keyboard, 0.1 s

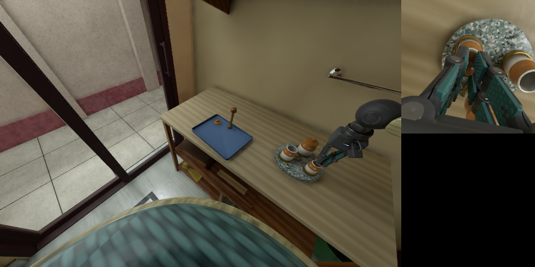R 512 473 308, 0 100 0, -75 0 66, 11. Camera 602, 0 72 69, 100 0 0

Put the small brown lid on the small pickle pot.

> w1 x11
